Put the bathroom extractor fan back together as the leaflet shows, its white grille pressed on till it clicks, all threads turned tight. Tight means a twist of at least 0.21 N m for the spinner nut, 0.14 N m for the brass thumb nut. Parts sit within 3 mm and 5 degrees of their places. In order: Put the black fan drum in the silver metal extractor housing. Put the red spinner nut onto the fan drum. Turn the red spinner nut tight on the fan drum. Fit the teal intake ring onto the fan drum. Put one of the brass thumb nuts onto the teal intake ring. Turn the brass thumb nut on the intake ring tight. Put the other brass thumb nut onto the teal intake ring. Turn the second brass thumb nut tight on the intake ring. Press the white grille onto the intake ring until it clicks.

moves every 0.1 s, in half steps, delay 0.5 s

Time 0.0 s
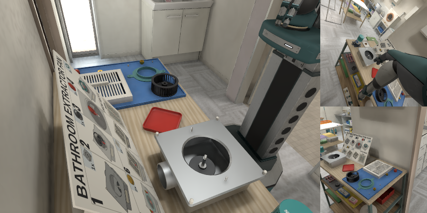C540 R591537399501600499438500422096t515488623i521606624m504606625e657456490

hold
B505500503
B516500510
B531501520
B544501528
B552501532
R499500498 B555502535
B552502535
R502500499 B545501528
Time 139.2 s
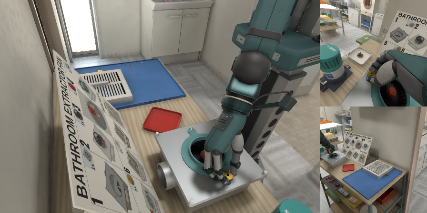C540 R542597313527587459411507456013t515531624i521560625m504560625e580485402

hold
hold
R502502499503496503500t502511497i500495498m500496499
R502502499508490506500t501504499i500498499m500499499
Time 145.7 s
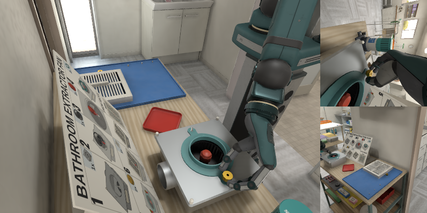C540 R543597313436574481534506406020t515528624i521564626m504564626e586485400

R490498495497568436500i499490497m500497499
R487498498491580431500t504513497i499490497
R485500501483588432500
R489502504474590437500
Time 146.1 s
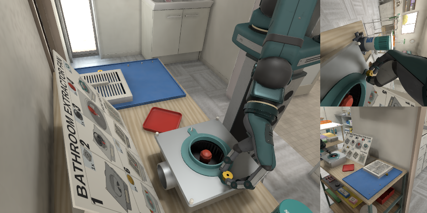C540 R543597313443582488526503403016t514530624i521561626m504561625e585485400

R489502506466590440500
R491502510461590442500
R491504511455588444500
R494504513452580447500
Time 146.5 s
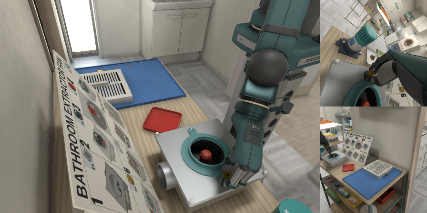C540 R542597313486599502473498404013t513532624i521561626m504560624e583486400

R498504511454568452500
R499502509473540471500
R499502504492514490500
R501502502499502498500
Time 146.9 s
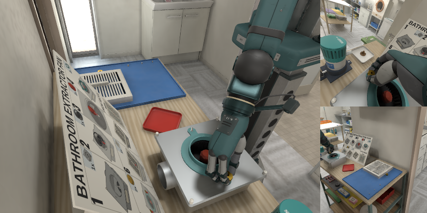C540 R542597313523593471418503443013t514532624i521561626m504560624e580486401

hold
Rt503510497i499494498m500498500
R502500499503496501500t501504499i500498499m500499500
R502500499508492506500t500499500i500501500m500501500
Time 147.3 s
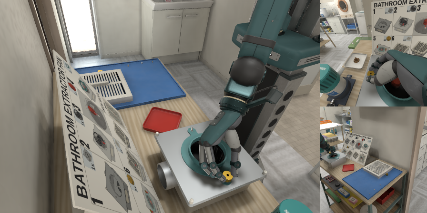C540 R541597314528573438404518477015t514530625i521560626m504560624e579486402

R503500497518478515500t500497500i500503500m500504500
R504498492529460528500t500495500i500505500m500506501
R504496488538440542500i500507500m500509502
R504496488543422551500t500498500i500505500
R507496489542414555500t501501500i500502500m500502501
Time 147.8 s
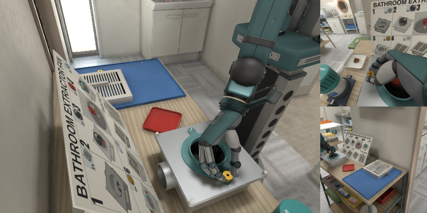C540 R541597314528573438404517477015t514529625i521560626m505560623e579486402

R509496490537410557500
R512498492532408561500
R513500495524410564500
R513500502515412569500
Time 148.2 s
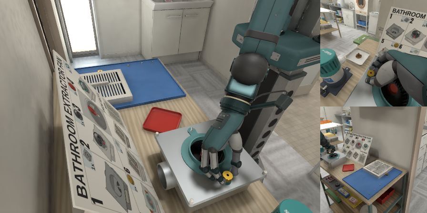C540 R541598314526589463413505452026t514525625i521566626m504566624e580486402

R514500504510418573500
R512502504502432567500
R508504506499448558500
R504502505499472534500
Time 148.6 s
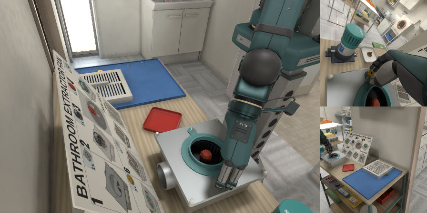C540 R542598313494600500462497408027t515526625i521568626m504568625e582487400

R501500502499492511500
hold
R500500500500500500500
Rt500507500i500494500m500495500
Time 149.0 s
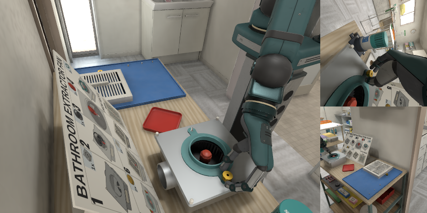C540 R543597313446583489522502403027t515526625i521568626m505568625e585485400

hold
R500500500501502497500t500507500i500494500m500495500
R500500500501504496500t500501499i500495500m500495500
R497500499501506491500t500504499i500498499m499500500
R497500497502516482500t500509497i499495498m500500499
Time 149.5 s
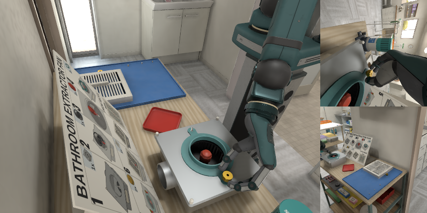C540 R543597313436574481534506406027t515526625i521568626m505568625e586485400

R495498498502528468500t501514496i499493497m500499499
R492498494499548449500t502517495i499491497m500497499
R489498493497568436500t503515496i499490497
R486498496491580431500
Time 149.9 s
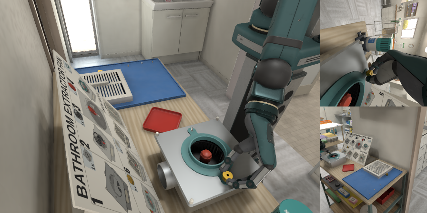C540 R543597313437575482533505406017t515530625i522562626m505562625e586485400

R485500499483588432500
R488500502473592435500
R489502506466590440500
R491502510461590444500
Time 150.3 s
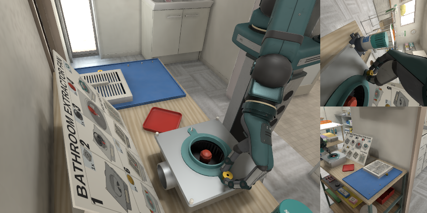C540 R543597313455589495512500401014t514532624i521562625m504561624e584485400

R491504511455588444500
R494504513452580447500
R496504512454568452500
R496502508471540472500
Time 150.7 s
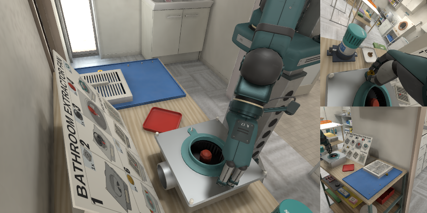C540 R542597313504600495448498414013t514532624i521561625m504560624e581486400

R499500504490514491500
Rt504515496i500492498m500494498
hold
R501500502t503512497i500494498m500496498
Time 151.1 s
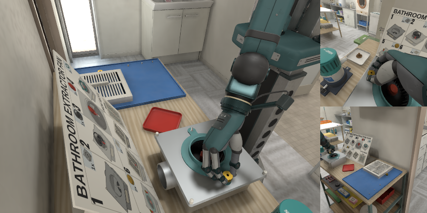C540 R542597314528583453408510463014t514532625i521561625m504562625e580485402

R501500502504496501500t501504499i500498499m500499499
R500500500508492506500t500499500i499502500m500501500
R501498497519478517500t500497500i499504500m500504501
R502496495529460528500t500496500i499505500m500506501
R503496490540440541500t501495499i500506499m500507500
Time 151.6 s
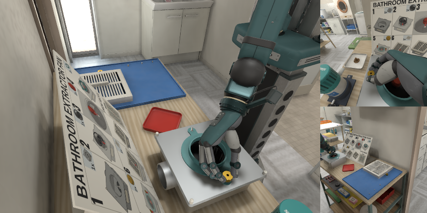C540 R541597314528572437404517478015t514531625i521560626m504563625e579486402

R504496488546422552500t501497499i501503500m500502500
R506496487543412557500t501499499
R509496490537410559500t501501500
R513498494532410561500m500499500
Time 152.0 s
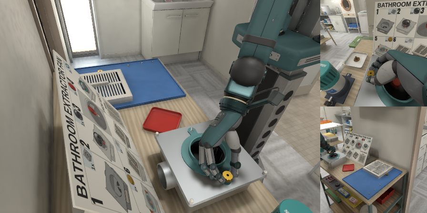C540 R541598314528578445405514471019t514529625i521563626m504564625e579486402

R514500497524410564500
R513500500517414568500
R514502504510418571500
R512502504503430569500
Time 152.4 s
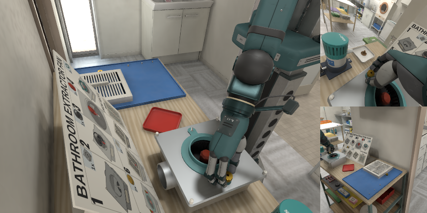C540 R541598313514598486432499426028t515525624i521568625m504569625e580486401

R510502505499448558500
R506502504498472532500
R501502502499490511500
hold
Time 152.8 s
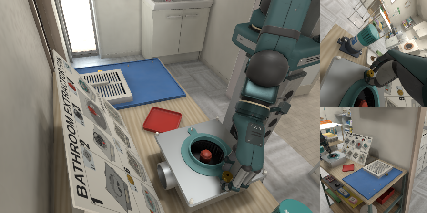C540 R542597313468595500495498400026t515526624i521567626m504568625e583486400

R498500501500500500500
Rt500505500i500495500m500495500
hold
R500500500499502498500t500505500i500494500m500495500
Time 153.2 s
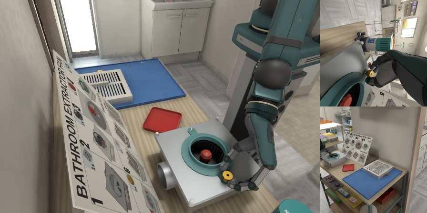C540 R543597313436575481534505406026t515526624i521567626m504568625e586485400

R500500500501504496500t500499500i500494500m500495500
R499500498501506491500t500503499i500498499m500499500
R497498499502516480500t501508498i499495498m500499499
R495498498502528468500t501514496i499493497m500499498
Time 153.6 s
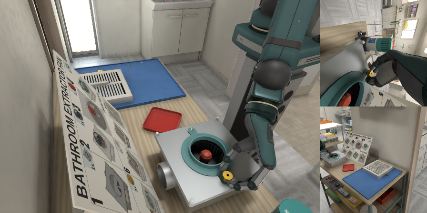C540 R543597313436574481534506406021t515528624i521565626m504565625e586485400

R490498495499548449500i499492497m500498498
R488498496497568436500t502513496i500491497m500498499
R488498496490580429500
R487498500483588432500
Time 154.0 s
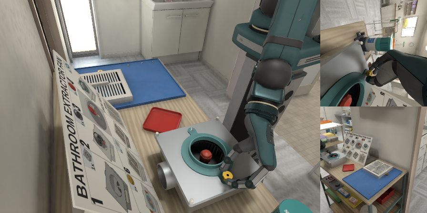C540 R543597313439578484531504405017t515529624i521562626m504561625e586485400

R489500504474590437500t504512497m500498500
R489502506467590442500
R491502510461590442500
R493502511455588444500
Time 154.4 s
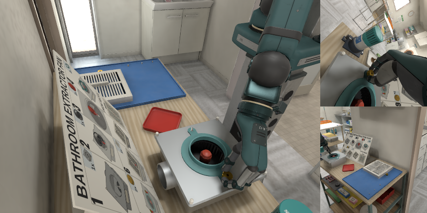C540 R542597313473596501490498401014t513532624i522561625m504560624e584486400

R496504512452580447500
R498504511455568454500
R498504507471540472500t506512497
R501502502490514489500
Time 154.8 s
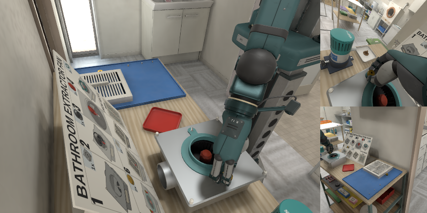C540 R542598313517597482428500430013t513532624i522561625m504559624e581486401

hold
R501502497
Rt504510497i499494498m500499500
R501502497503496503500t501504499i500498499
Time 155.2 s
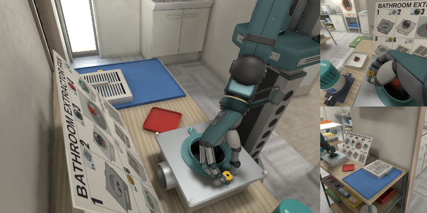C540 R541597314528574439404516476014t513531624i522561625m504560624e580485402

R501502496506490506500t500499500i500501500m500501500
R502500493516478516500t500497500i500503500m500504500
R503498490528460526500t500496500i500505500m500506501
R502496489538440542500
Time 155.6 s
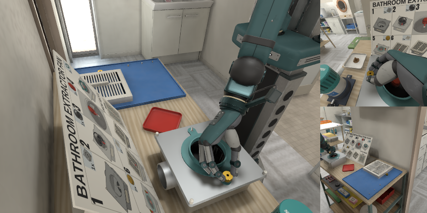C540 R541597314528573437404518478014t514531624i522561625m504559624e579486402

R504496488544422553500
R507496489543414557500t501499500i500502500m500502501
R509496490539412556500t501500500i499501500m500502501
R513498494532410561500m500502501
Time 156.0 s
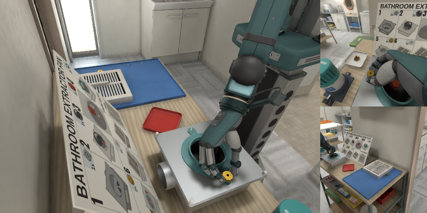C540 R541597314528581448406512467019t514528624i522563625m504561623e579485402

R514500497524410564500
R513500502515412569500m500501500
R514502504510418573500m500501500
R512502504502432567500
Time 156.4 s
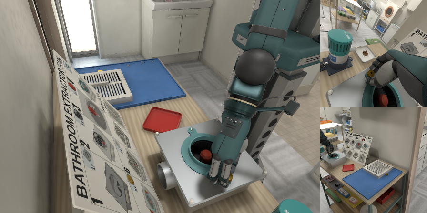C540 R541598313510599490439498421025t514526624i522567625m504565624e580486401

R508504506499448558500
R506502504499470534500
hold
hold
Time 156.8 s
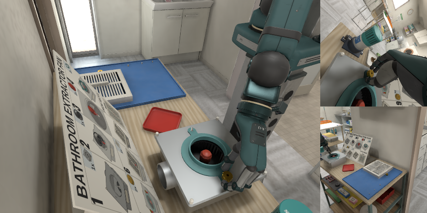C540 R542597313462592497504499400026t515526624i521567625m504567625e583486400

hold
Rt500505500i500491500m500495500
R498500501499502498500
R497500499501504496500t500505500i500496500m500495500
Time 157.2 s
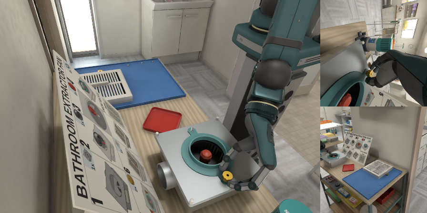C540 R543597313436574481534506406026t515526624i521567625m504568625e586485400

R497500499501506491500t500499500i500501500m500495500
R497500499502516482500t500502499i500497499m500499500
R495500498502528468500t501508498i500493498m500500499
R490498497499548449500t501513497i499490498m500499499
R488498496497568436500t502514496i499490497m500498499
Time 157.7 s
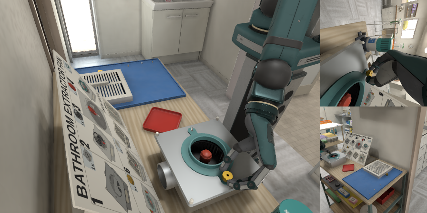C540 R543597313436575481534505406019t515529625i521562626m504564625e586485400

R486498496491580431500i499490497
R487500500483588432500t503511497
R489500504474590437500t503512497i499490497m500498500
R487500506466590440500
